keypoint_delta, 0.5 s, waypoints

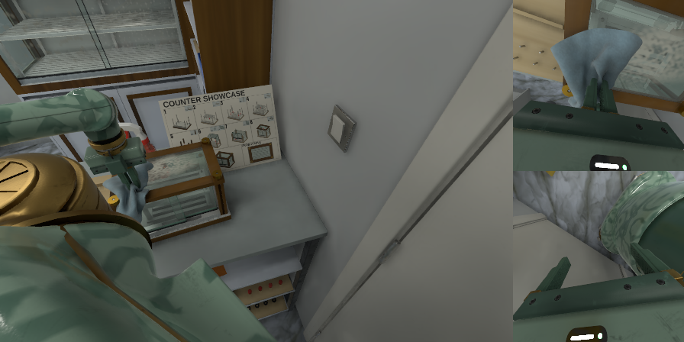R 157 877 -281, 1 100 1, -91 0 42, 110. L -315 440 398, 1 100 -1, 94 -1 35, 7. Base. Camera 1517, 0 70 71, 100 0 0

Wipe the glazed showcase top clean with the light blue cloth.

R500499502499500499499501499 L590507548492501497500500500 B500500500
